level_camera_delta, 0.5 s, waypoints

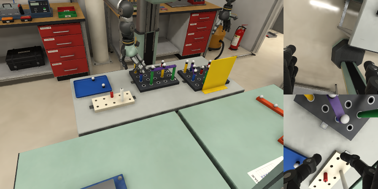R -44 551 870, 6 100 -4, 87 -7 -48, 35, tips 0 -27 145, 23 100 132, 0 26 146, -23 102 130. L 620 487 1345, 0 100 0, -85 0 -52, 126, tips 0 76 145, 23 -74 147, 0 -74 147, -23 -74 147. Base. Camera 1540, 3 65 76, 100 -4 0

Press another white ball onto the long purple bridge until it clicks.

R341577486500500501501t500499500i500504496m500500500r500501499 L500500500 B500500500
